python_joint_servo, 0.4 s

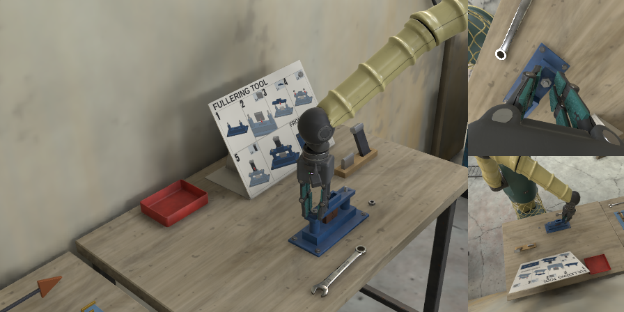R joints 143 -6 40 93 -23 -56 134, 683 168 107, 0 0 -100, 100 9 0, 27. Torso joints 454. Base. Camera 223 1330 988, 44 -74 -50, -87 -48 -5
arm.servo_j([2.496, -0.108, 0.702, 1.621, -0.399, -0.985, 2.347])
arm.gripper.move(0.027)
torso.move(0.454)
base.move(0.000, 0.000, 0.000)

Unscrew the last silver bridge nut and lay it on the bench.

arm.servo_j([2.544, -0.168, 0.628, 1.625, -0.275, -0.950, 2.663])
arm.gripper.move(0.007)
